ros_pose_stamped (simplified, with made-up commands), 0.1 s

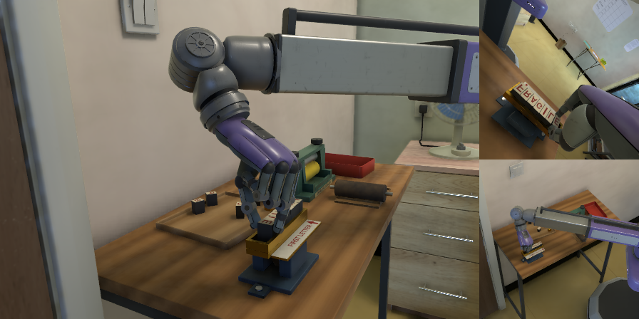R 734 52 90, 13 7 -99, -65 76 -4, 1, tips 16 32 122, 16 63 122, 7 32 70, -8 29 64, -17 31 56. Base. Camera 915 475 285, -32 -92 -24, -94 34 -4
pose: {position: {x: 0.7340, y: 0.0522, z: 0.0895}, orientation: {x: -0.349, y: 0.934, z: 0.008, w: 0.073}}
gripper: {position: 0.0009}
thumb: {thumb_x: 0.0161, thumb_y: 0.0316, thumb_z: 0.1218}
index: {index_x: 0.0162, index_y: 0.0630, index_z: 0.1223}
middle: {middle_x: 0.0069, middle_y: 0.0321, middle_z: 0.0704}
ring: {ring_x: -0.0077, ring_y: 0.0290, ring_z: 0.0636}
little: {little_x: -0.0169, little_y: 0.0312, little_z: 0.0560}
base: {forward: 0.0000, left: 0.0000, turn_left: 0.000}

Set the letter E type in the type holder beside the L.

pose: {position: {x: 0.7347, y: 0.0511, z: 0.0877}, orientation: {x: -0.348, y: 0.935, z: 0.021, w: 0.069}}
gripper: {position: 0.0000}
thumb: {thumb_x: 0.0167, thumb_y: 0.0436, thumb_z: 0.1178}
index: {index_x: 0.0178, index_y: 0.0510, index_z: 0.1194}
middle: {middle_x: 0.0069, middle_y: 0.0320, middle_z: 0.0703}
ring: {ring_x: -0.0082, ring_y: 0.0289, ring_z: 0.0630}
little: {little_x: -0.0165, little_y: 0.0307, little_z: 0.0572}
base: {forward: -0.0001, left: -0.0002, turn_left: 0.000}
